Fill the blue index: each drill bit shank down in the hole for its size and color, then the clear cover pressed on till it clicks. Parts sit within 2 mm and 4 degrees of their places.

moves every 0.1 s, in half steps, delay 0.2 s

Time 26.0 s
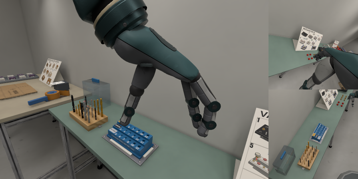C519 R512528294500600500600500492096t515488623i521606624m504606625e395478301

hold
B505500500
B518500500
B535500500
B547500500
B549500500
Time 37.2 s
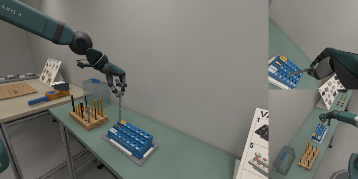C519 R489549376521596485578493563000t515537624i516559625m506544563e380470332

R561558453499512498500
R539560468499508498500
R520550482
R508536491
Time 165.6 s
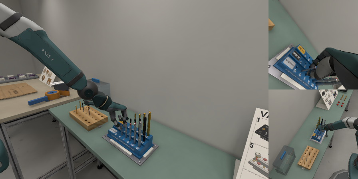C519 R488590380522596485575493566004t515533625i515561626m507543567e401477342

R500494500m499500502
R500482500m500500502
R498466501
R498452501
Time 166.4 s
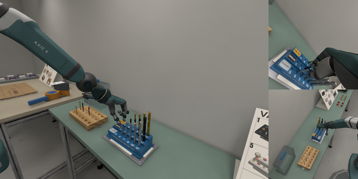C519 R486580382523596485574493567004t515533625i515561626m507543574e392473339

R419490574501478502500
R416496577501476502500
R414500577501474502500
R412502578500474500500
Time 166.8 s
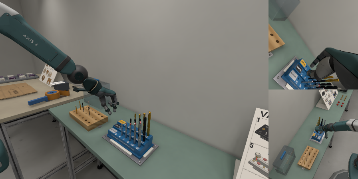C519 R473576392525596488565493576004t515533625i515561626m507543574e386471338

R412504578500474500500
R413504580501474502500
R411504580501472502500
R411504580501472502500
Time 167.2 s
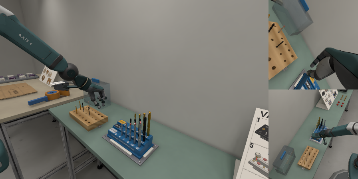C519 R456576407527596493550493587004t515533625i515561626m507543574e380470339

R410506578502472501500
R410508578502474501500
R412514576501474502500
R417520572501476502500
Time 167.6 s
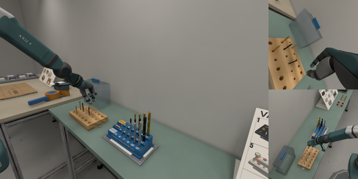C519 R437577424527596498530493595004t515533625i515561626m507543574e378471343

R430528560500480500500
R448536544502486499500
R467542528502492499500
R483548513
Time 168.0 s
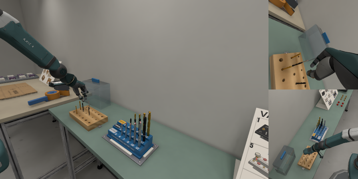C519 R423581436527596502516494598004t515533625i515561626m507543574e378472348

R493542504
R496530501500500500500
R498518501
hold
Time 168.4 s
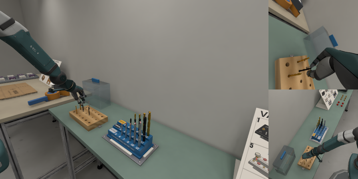C519 R419591440527596504512493599004t515533625i515561626m507543574e381475356

hold
hold
Rt500506500i501493500
hold
Rt500506500i501492500
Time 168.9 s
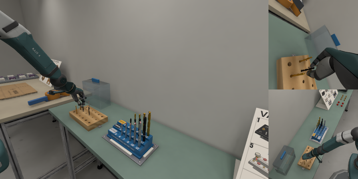C519 R419592440527596504512493599004t515533625i515561626m507543574e381475357

Rt500506500i501494499
Rt501503498i501495498
Rt501506497i501493497m500500497
hold
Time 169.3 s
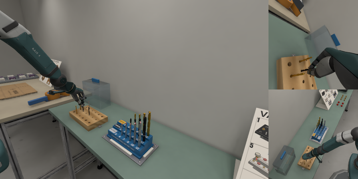C519 R419592440527596504512493599000t515538625i516555627m507543574e381475357

Ri501494498m500500497
Rm500500497
R500496500t501505499i501495499m500500497
R500492500t501504499i501496499
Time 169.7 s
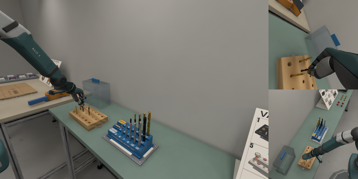C519 R419592440527596504512493599000t515538624i516554626m507543571e381475357

R500486500
R500480500
R500466500
R500452500
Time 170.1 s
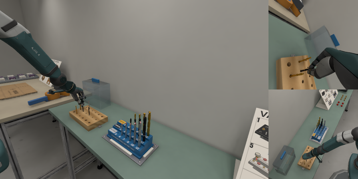C519 R419591440527596504512493599000t515538624i517554626m507543568e381475356

R505430496500502500500
R514416490500504500500
R536418473500510500500
R559430458500516500500
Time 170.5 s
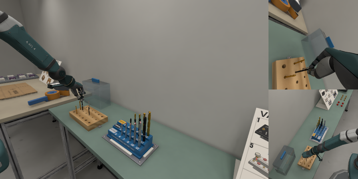C519 R419581440527596504513493599000t515538624i517554626m507543568e378472349

R576452447498522501500
R586472439498524501500
R592488436500526500500
R594496431500526500500
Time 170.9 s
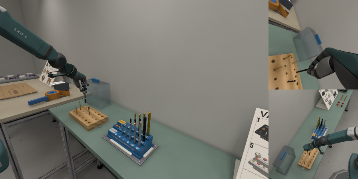C519 R429566432527596501523493597000t515538624i517554626m507543568e374470339

R596502430500526500500t500506498i500495498
R596506430499526498500t501506498i501494498m500501499
R596508430499526498500
R596508428498526499500i501494498m500501498
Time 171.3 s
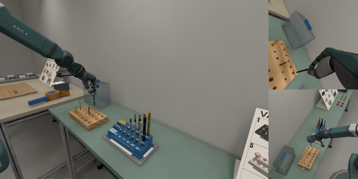C519 R447565419526596496541493591000t515538624i517554626m507543568e376470337

R596508428498526501500
R596510430499524498500
R594512431499524498500
R592516429499522498500
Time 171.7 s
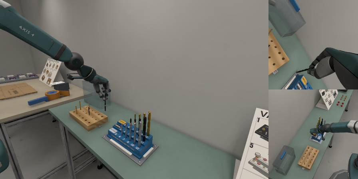C519 R466566406524597491556493582000t515538624i517554626m507545566e381470338

R587520433499520498500
R576526440499518498500
R556532457499512498500
R537536470499508498500
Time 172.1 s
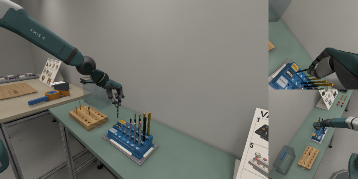C519 R484569393523596487569493572000t515538624i516554626m507545566e390472340

R520532482
R508524491t500504499i500496499m500499501
R501512498
hold
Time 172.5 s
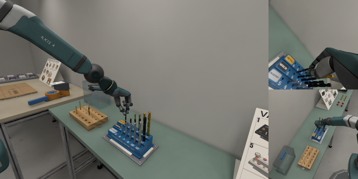C519 R493576386523596486573493568000t515538624i516554626m507545566e397475341

Rm500500501
hold
R500502500
R498508499
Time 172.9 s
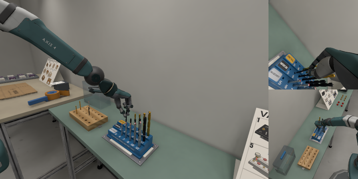C519 R493577386523596486573493568000t515538624i516554626m507544567e398475341

R496514499
R499516498
R506514500
R508510500
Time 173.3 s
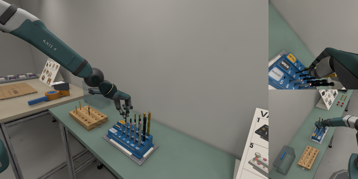C519 R492579386523596486573493568000t515538624i516554626m507544568e398476342

R506508500
hold
hold
hold
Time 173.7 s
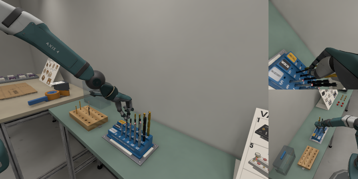C519 R494581386523596485573493568000t515538624i516554626m507544568e400477342

R498508499
R496516499
R498522499
R500522500
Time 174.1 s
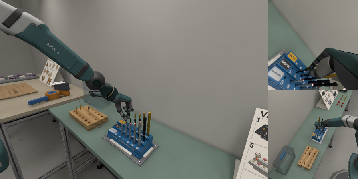C519 R493582386523596485573493568000t515538624i516554626m507544568e401477343

R500520500
R498516501
hold
R500502500
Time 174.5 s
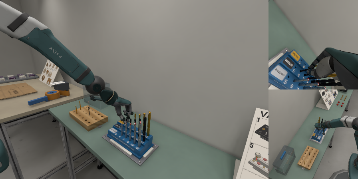C519 R493587386523596485573493568000t515538624i516554626m507544568e403478344

hold
hold
Rt501503499i501496499
Rt500501500i500499500
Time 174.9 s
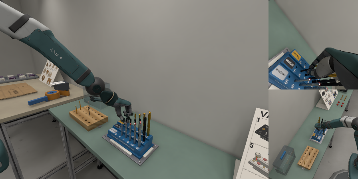C519 R493587386523596486573493568000t515537624i516555626m507544568e403478344

Rt500499500i500501500
Rt500497500i500503500
Rt500495500i499505500
Rt500495500i499506499m500500502
Rt500498500m500499504
Ri500502500m500500505
R500498500m500499503
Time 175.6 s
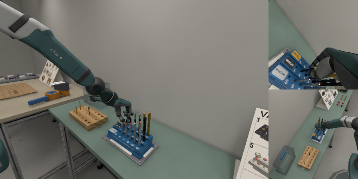C519 R493587386523596485573493568003t515533624i516559626m507544568e403478344

R500488500m499500502
R500472500
R496456501m500501501
R490448507500498500500
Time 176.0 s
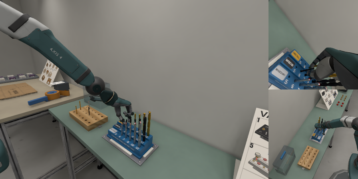C519 R493586386523596485573493568004t515533624i516561626m507543573e403478344

R466454525500492500500
R440466545500486500500
R418480561501480502500
R409490568501478502500
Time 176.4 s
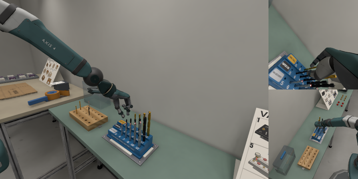C519 R490577388524596486572492569005t515533624i516561626m507544574e396475341

R404498572501476502500
R403502574501474502500
R401506575500474500500
R402506577500472500500
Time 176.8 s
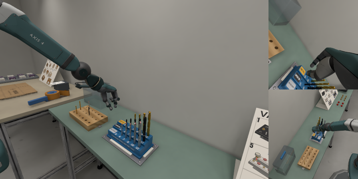C519 R473574401525596490560493579005t515533624i516561626m507544574e387472341

R402506577501472502500
R399508575501472502500
R399508575501472502500
R399506575501472502500
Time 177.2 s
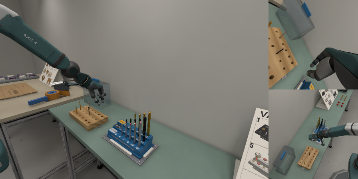C519 R453575415527596494544493589005t515533624i516561626m507544574e381471341

R399508575501472502500
R399512575501472502500
R400518573501474502500
R408524569502476501500
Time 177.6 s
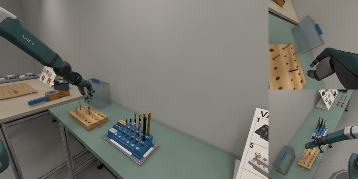C519 R431577432527596500523493597005t515533624i516561626m507544574e378471345

R423532558502480499500
R443540542500486500500
R467548522501492502500
R484550509
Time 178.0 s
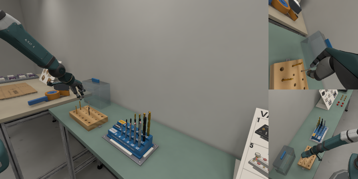C519 R416581443527596504509493599005t515533624i516561626m507544574e378473351

R494540502
R498528501
hold
R498504501
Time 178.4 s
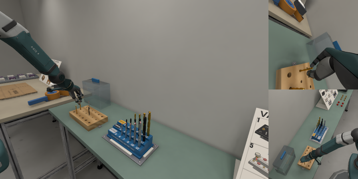C519 R412591446526596505506493600005t515533624i516561626m507544574e379476359

hold
hold
R501498502t500505500i500493500
hold
R501498502t500505500i501492499
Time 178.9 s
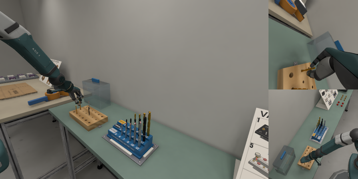C519 R412592446526596505506493600005t515533624i516561626m507544574e380476360

Rt500505500i501494499
Rt501502499
Rt501505498i501493498m500500498
Rm500500497
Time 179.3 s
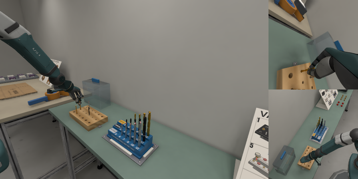C519 R412592446526596505506493600000t515537625i516555626m507544574e380476360

Rt500507498i501493498m500500497
R500498500m500500497
R500492500m500500497
R500484500
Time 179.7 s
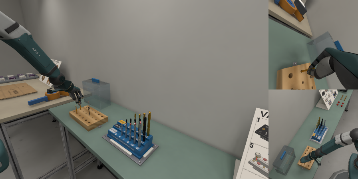C519 R412592446526596505506493600000t515537624i516553626m507544571e380476360

R500476500m500500497
R500462500
R504446499
R516430489500504500500
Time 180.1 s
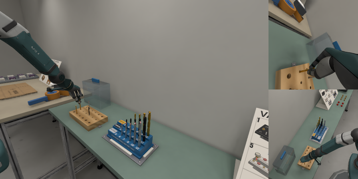C519 R412589446526596505506493600000t515537624i516553626m507544568e379475358

R533424478500508500500
R558432464500516500500
R581448449500522500500
R595466441500524500500
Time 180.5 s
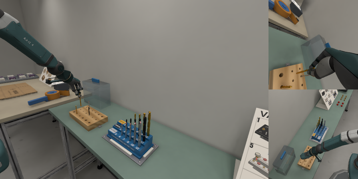C519 R415576444526596505508493599000t515537624i516553626m507544567e376472348

R602478437498526499500
R606486436498528501500
R606490436500528500500
R608492433499526498500
